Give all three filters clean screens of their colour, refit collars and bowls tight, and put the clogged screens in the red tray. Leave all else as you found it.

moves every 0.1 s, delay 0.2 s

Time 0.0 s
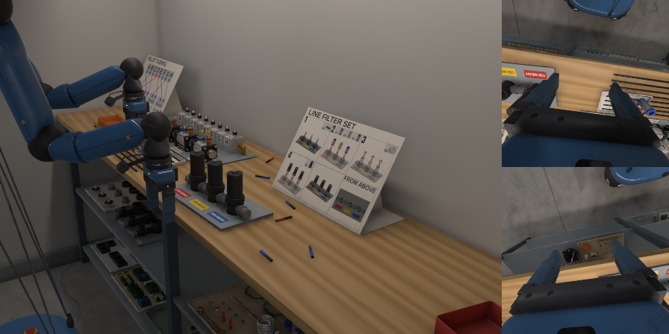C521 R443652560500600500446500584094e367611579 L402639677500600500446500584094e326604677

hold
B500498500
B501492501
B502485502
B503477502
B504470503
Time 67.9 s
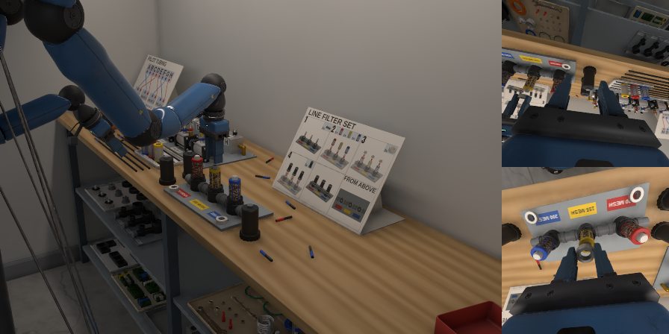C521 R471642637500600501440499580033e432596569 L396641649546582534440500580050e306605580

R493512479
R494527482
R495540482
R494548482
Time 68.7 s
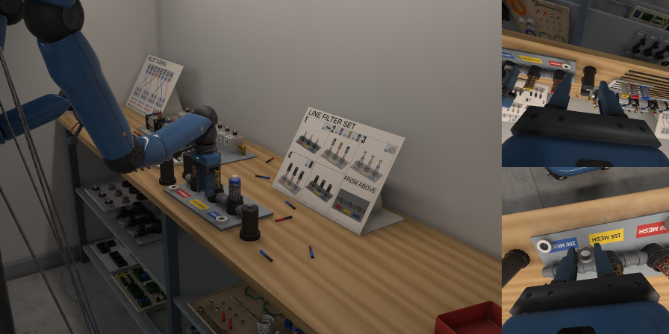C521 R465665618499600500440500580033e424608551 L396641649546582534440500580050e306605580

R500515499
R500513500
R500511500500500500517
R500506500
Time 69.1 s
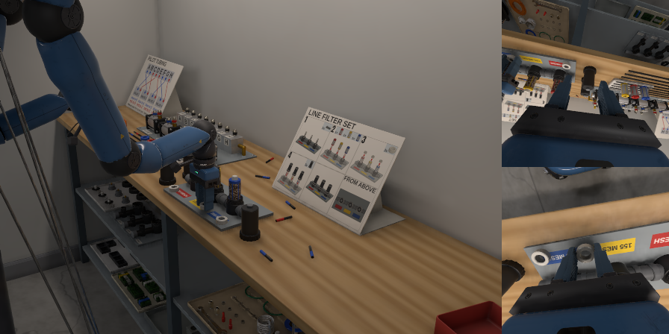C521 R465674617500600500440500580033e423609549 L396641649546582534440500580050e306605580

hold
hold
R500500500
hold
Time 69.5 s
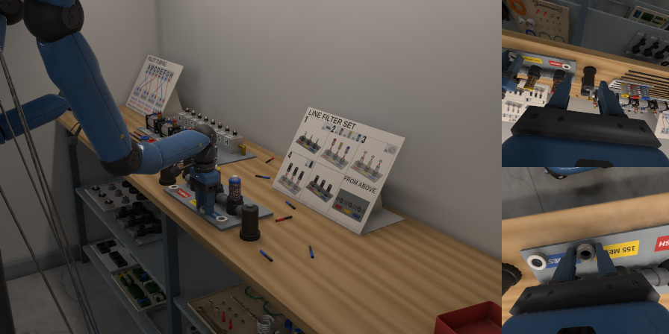C521 R465676616500600500440500580050e423609549 L396641649546582534440500580050e306605580

hold
hold
R500483500
R500466501500499499506
R499455506502496497500
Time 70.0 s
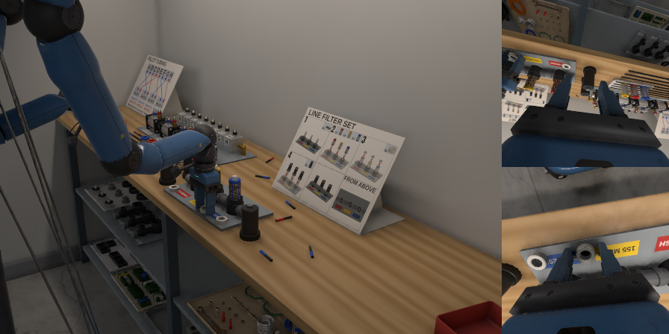C521 R465673617500600500440499580050e423609549 L396641649546582534440500580050e306605580

R497449513504492495500
R496444521506487493500
R496444527507483492500
R494455536508483492500
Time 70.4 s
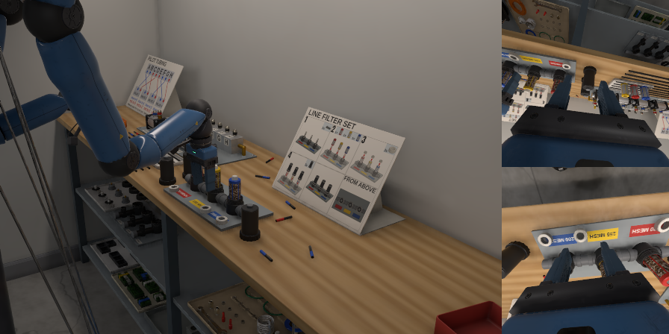C521 R464651622507600507431499572056e421609550 L396641649546582534440500580050e306605580

R492469545509484492500
R489484553510484493500
R488494557511484494500
R490499547509487495500
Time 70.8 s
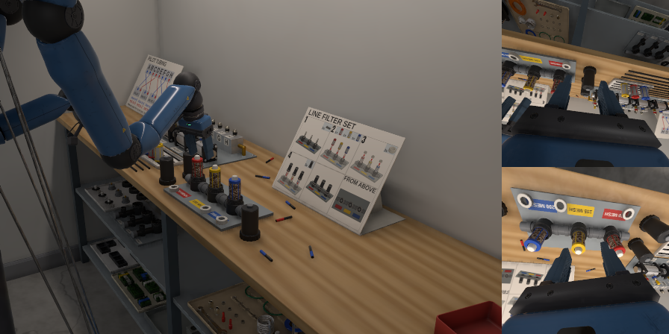C521 R460637641514596523415500553056e421605558 L396641649546582534440500580050e306605580

R492504534507490497500
R494514527506492498500
R495524523505493498500
R497533513504496498500
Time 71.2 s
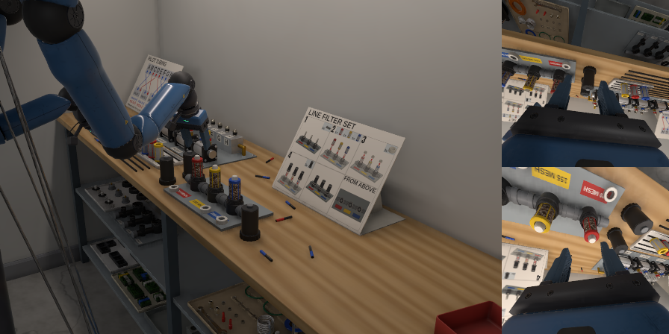C521 R457638657515592535408500539056e421603563 L395641649546582534440500580050e306605580

R499537504
R499533499
R499524499500500500470
R500512499
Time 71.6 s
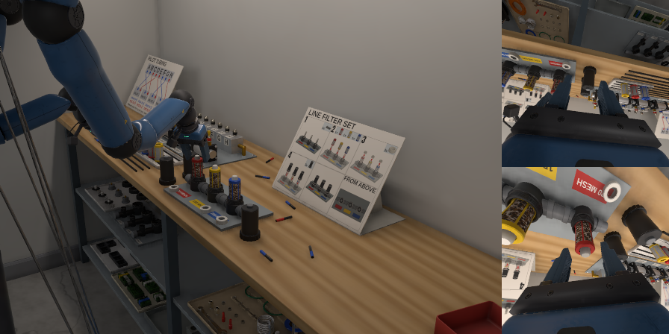C521 R455654662515591540406500534056e420603563 L396641649546582534440500580050e306605580

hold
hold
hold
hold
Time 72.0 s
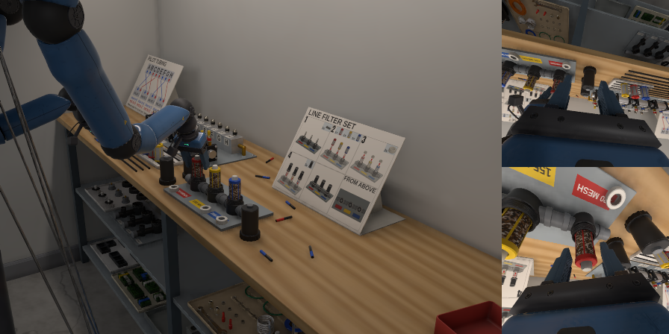C521 R455657662515591540406500534046e420603563 L396641649546582534440500580050e306605580

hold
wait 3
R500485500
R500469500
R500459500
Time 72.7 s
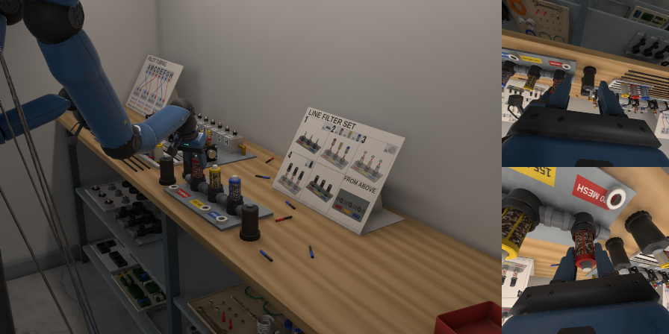C521 R455656662515591540406500534035e420603563 L396641649546582534440500580050e306605580

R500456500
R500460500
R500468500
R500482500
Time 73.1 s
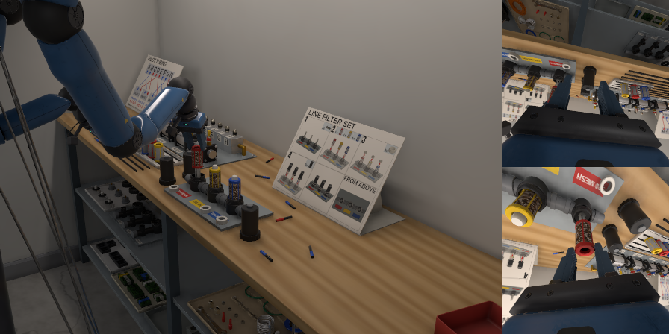C521 R455638662515590540406500534032e420602565 L396641649546582534440500580050e306605580

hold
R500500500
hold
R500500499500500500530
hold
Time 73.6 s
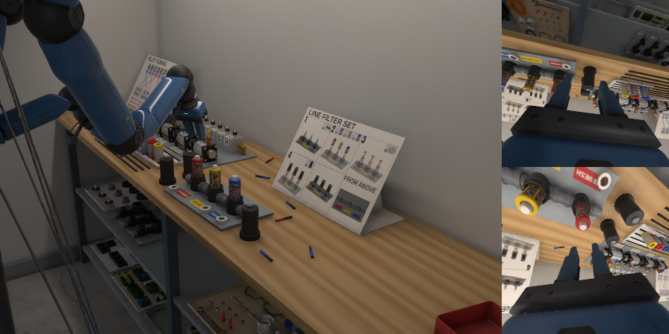C521 R455632662515591540406500534026e421601566 L396641649546582534440500580050e306605580

hold
hold
hold
hold
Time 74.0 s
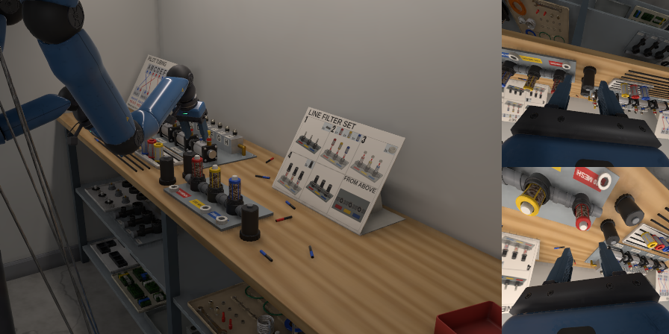C521 R455632662515591540406500534056e421601566 L396641649546582534440500580050e306605580

R500506500
R500518501
R499530501
R499536500
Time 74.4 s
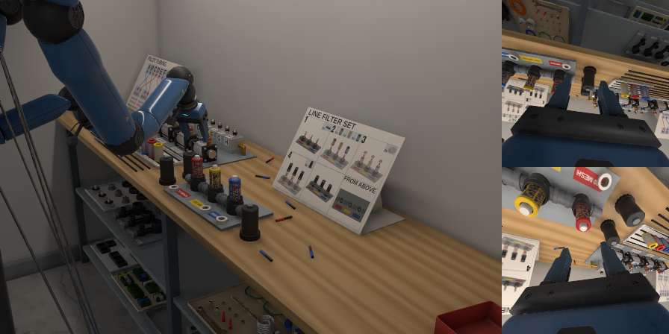C521 R455634662515591540406500534056e421601566 L396641649546582534440500580050e306605580

R500536500
R500532500
R500526500
R500519500
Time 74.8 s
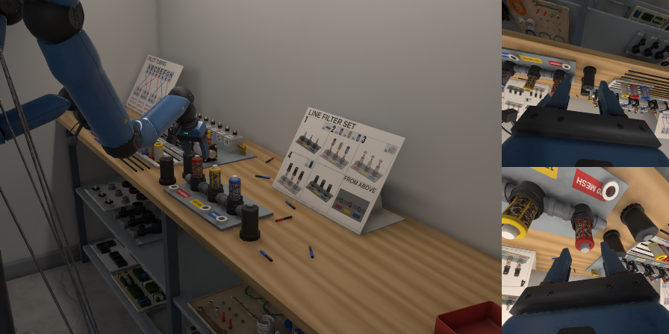C521 R455651662515591539406500534056e420603564 L396641649546582534440500580050e306605580

R500511500
hold
hold
R500500499500500500470
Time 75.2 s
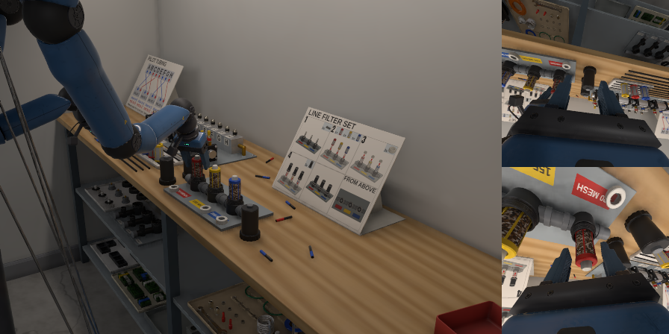C521 R455657662515591540406500534056e420603564 L396641649546582534440500580050e306605580

hold
hold
hold
hold
hold
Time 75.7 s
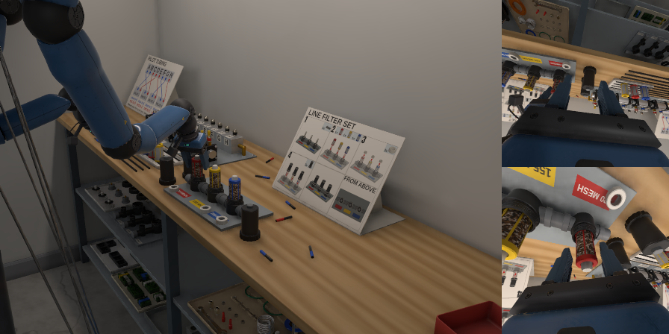C521 R455657662515591540406500534038e420603563 L396641649546582534440500580050e306605580

hold
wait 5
R500485500
R500469500
R500459500
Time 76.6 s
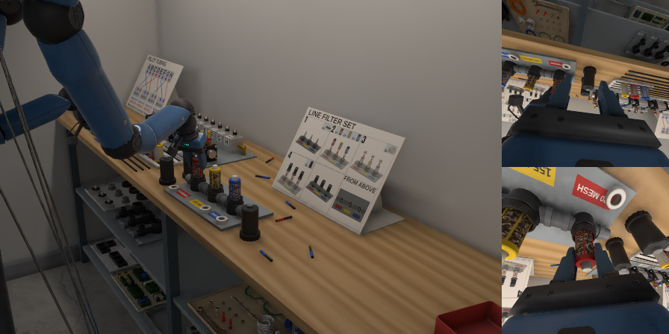C521 R455654662515591540406500534035e420603563 L396641649546582534440500580050e306605580

R500456500
R500460500
R500468500
R500482501
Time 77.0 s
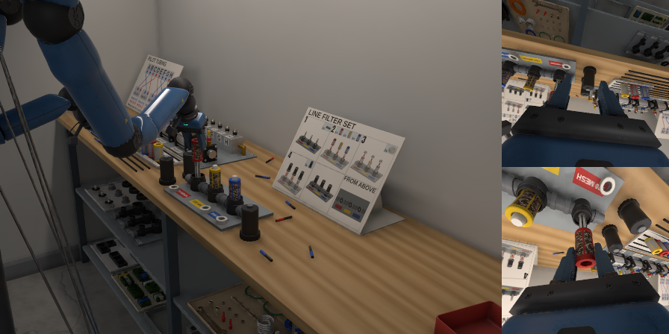C521 R455638662515590540406500534035e420602565 L395641649546582534440500580050e306605580

R500494501
hold
hold
B501497501
B503490503
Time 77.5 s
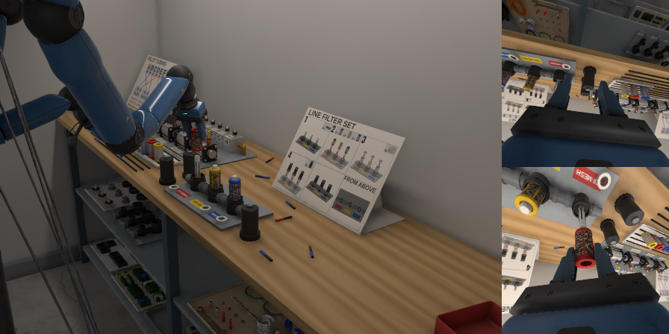C521 R455632662515591540406500534035e421601566 L396641649546582534440500580050e306605580

R501500499 B507480505
B511469508
B514459511
B517451513
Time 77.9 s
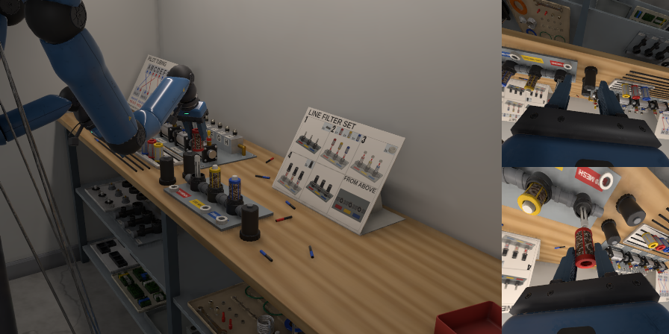C521 R457632661515591540406501533035e424601564 L397641647546582534440501580050e310605577

B519446514
B520442516
B521440517
B522440517
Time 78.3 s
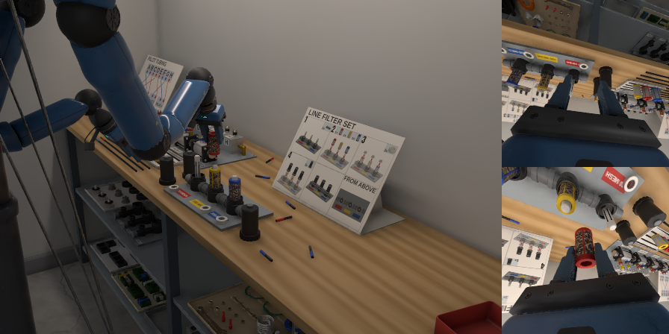C521 R472632652513591540405500530035e442601555 L413641636544582536437500577050e327605563

B521442516
B519445515
B517450513
B515458511
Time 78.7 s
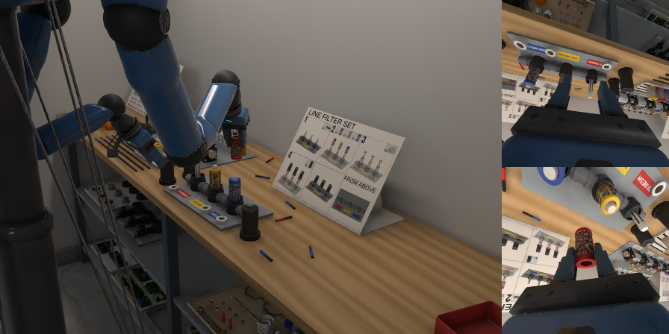C521 R491632642511591541403500525035e465601544 L432641623542582539433500574050e350605546

B511467509
B508476507
B504487504
hold
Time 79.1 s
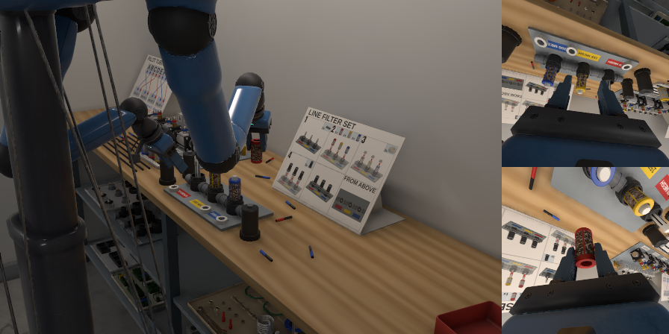C521 R505632635509591542402500521035e483601536 L447640614541582540430500572050e367605535

hold
hold
hold
hold
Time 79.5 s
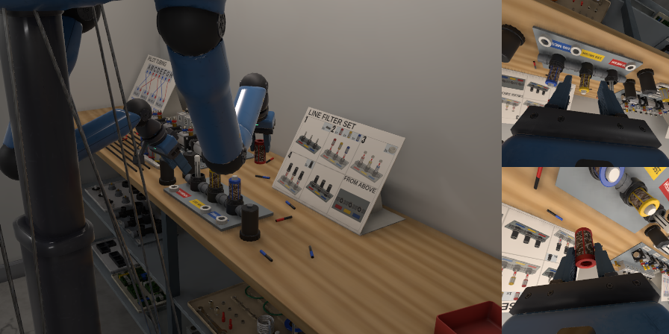C521 R506632634509591541402500521035e485601535 L449641613541582540430500571050e370605533

hold
hold
hold
hold
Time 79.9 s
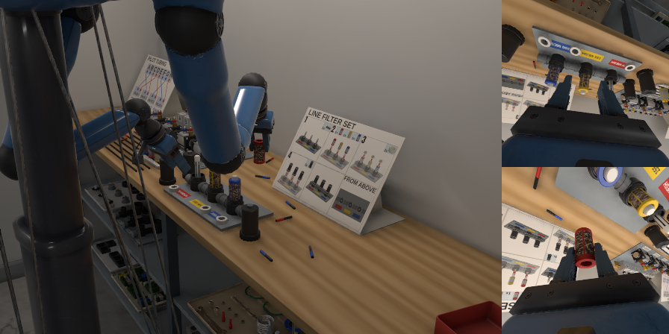C521 R507632634509591541402500521035e485601535 L449641613541582540430500571050e370605533

R508501485500504500500
R519502468500509500500
R529503455500512500500
R534503448500514500500
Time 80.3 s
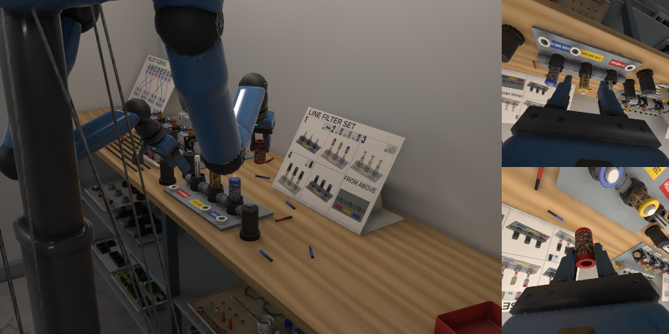C521 R509632630511591541403500525035e486604530 L448641614541582540430500571050e370605533

R535504445500515500500
R534504444500515500500
R533504445499515500500
R534504445499515500500
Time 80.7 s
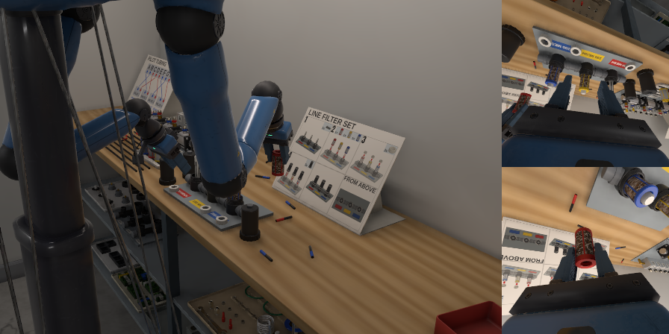C521 R524634607519590538410500545035e486611513 L449641613541582540430500571050e370605533

R535504444499516499500
R535504444499516499500
R534504444500515500500
R534504444500515500500
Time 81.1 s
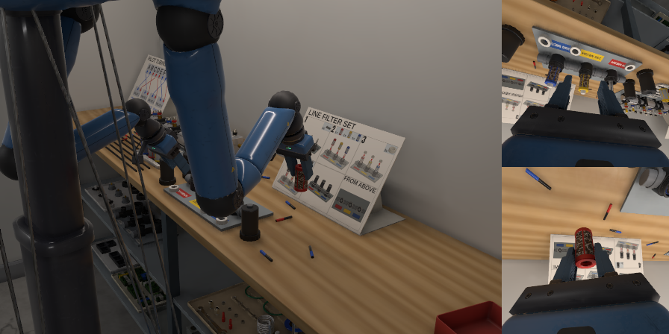C521 R537635586526591533421500562035e485614503 L449641613541582540430500571050e370605533

R534504444499516500500
R534505444499516500500
R535504444499515499500
R535504444499515499500
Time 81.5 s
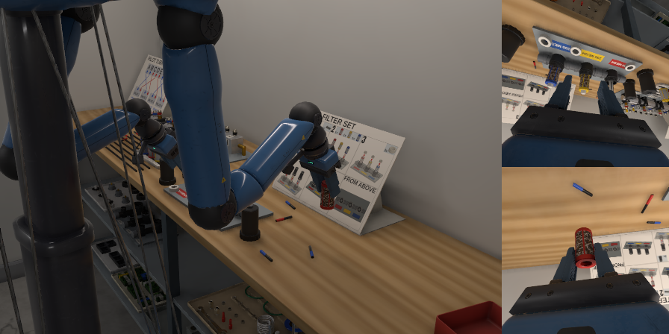C521 R555637559533591526440499580035e481615492 L449641613541582540430500571050e370605533

R534504443500516499500
R534504443500516500500
R534504443499515500500
R534504443499515500500
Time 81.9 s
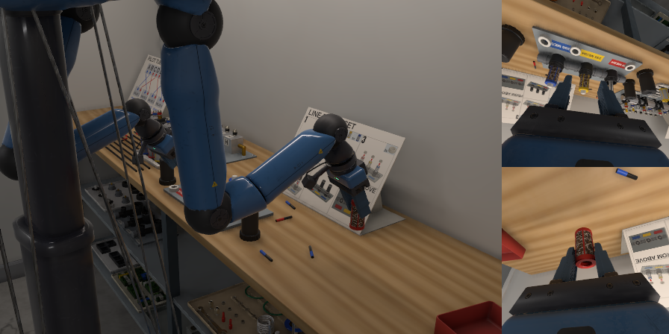C521 R568639537538591519457499590035e481615490 L449641613541582540430500571050e370605533

R535504444499516499500
R535504443499516499500
R534503443499515500500
R534503443499515500500
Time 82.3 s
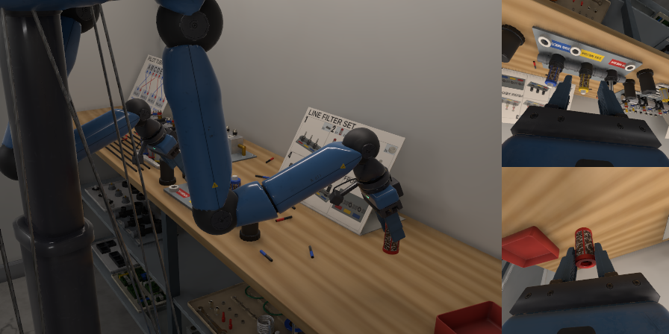C521 R585641509541591508482500598035e488615489 L449641613541582540430500571050e370605533

R534503443499516499500
R534503443500516499500
R532503445500515500500
R530503449499514500500
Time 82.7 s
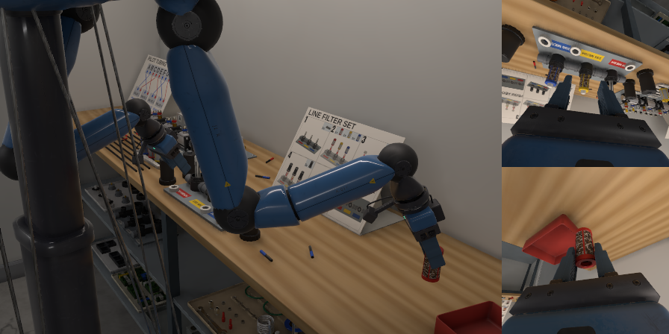C521 R600643485542591498506500600035e500612486 L449641613541582540430500571050e370605533

R523502461499511500500
R515500474500507500500
R508499487
hold
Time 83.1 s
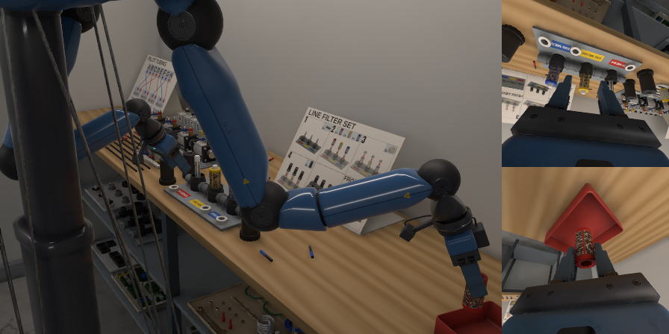C521 R611645465540591490524500597035e511608481 L449641613541582540430500571050e370605533

hold
hold
R506510490
R513522479
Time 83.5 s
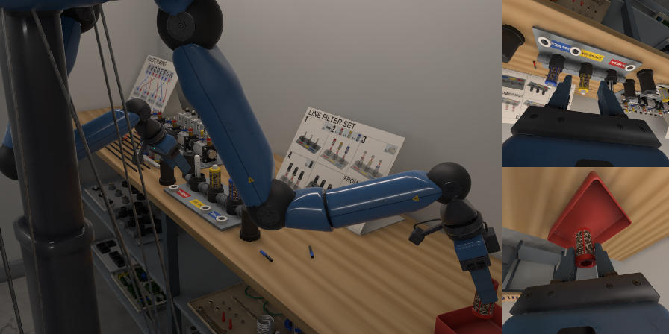C521 R613644463540591490525500597035e512608481 L449641613541582540430500571050e370605533

R519530472
R520533469
R515528475
R509522484
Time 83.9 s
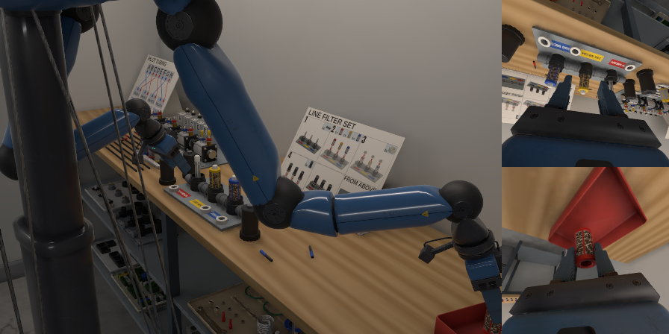C521 R618653456540591490525500597035e516605478 L449641613541582540430500571050e370605533

R505516492499501499500
R502513497
R500512500
R500511500500500500514
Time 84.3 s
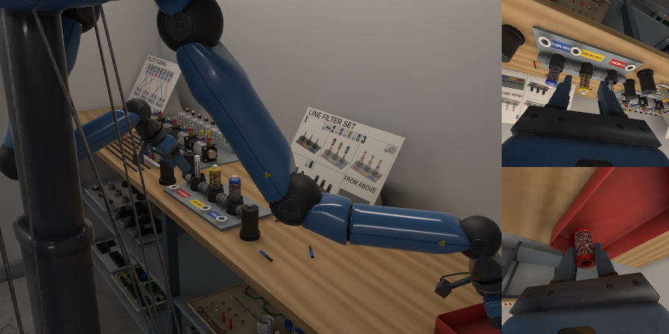C521 R623665448540591489526500597035e523601474 L449641613541582540430500571050e370605533

R500507500
hold
hold
hold
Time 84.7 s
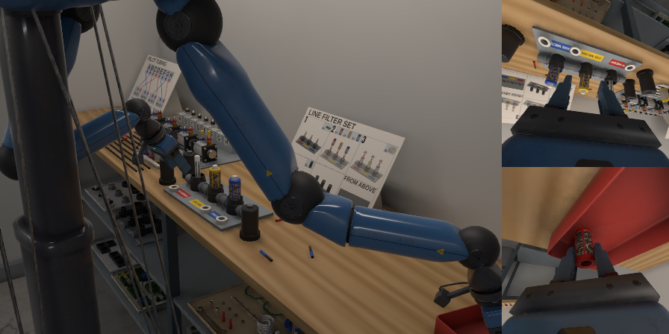C521 R623668448541591489526500597035e523601474 L449641613541582540430500571050e370605533

hold
hold
hold
R501481499
R499463501500499500507
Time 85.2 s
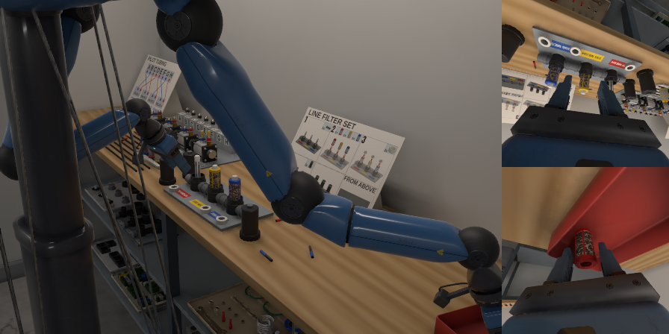C521 R623668448541591489526500597049e523601474 L449641613541582540430500571050e370605533

R492463511500497500500
R483472523500494500500
R471482540500489501500
R461491554500485501500
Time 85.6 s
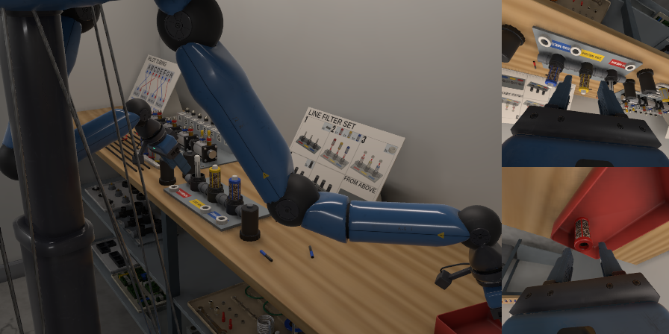C521 R621655451541591490523500597055e518605477 L449641613541582540430500571050e370605533

R456495560501484501500
R455496561501484501500
R455496560500484501500
R455496560500484501500
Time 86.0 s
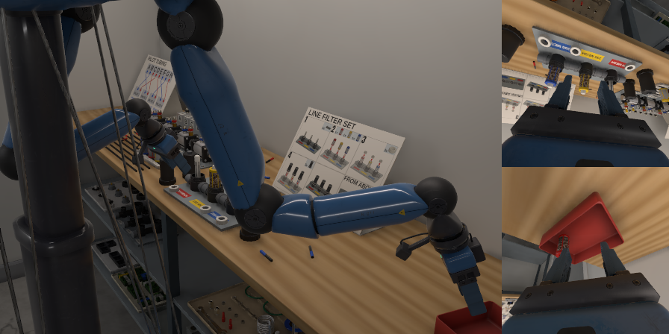C521 R603651474542591499501500600056e499613484 L449641613541582540430500571050e370605533

R455496560500483501500
R455496561500483502500
R455495561501483502500
R454495560501483501500
